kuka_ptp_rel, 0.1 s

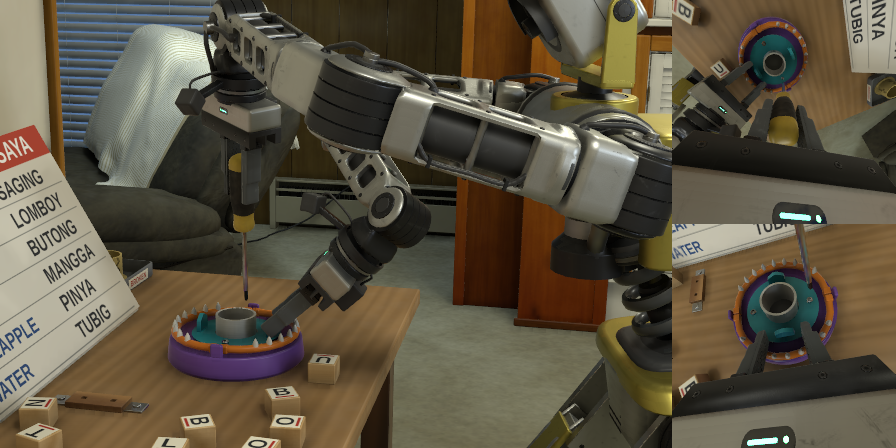R joints 97 6 -113 117 -132 96 128, 422 -9 56, 71 -15 -68, -21 -98 0, 45. L joints 107 9 -86 73 107 -92 -77, 469 -35 219, 2 -15 -99, 60 -79 13, 31. Torso joints 309. Base. Camera 366 1322 522, -1 -97 -25, -100 1 1

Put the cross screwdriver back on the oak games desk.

R: PTP_REL {A1 2.40, A2 1.54, A3 2.58, A4 3.45, A5 2.82, A6 0.22, A7 -2.24}
L: PTP_REL {A1 0.20, A2 2.42, A3 0.08, A4 1.09, A5 2.17, A6 1.65, A7 10.22}
L: GRIP(21.7)
SET_torso({t1 -1.6})
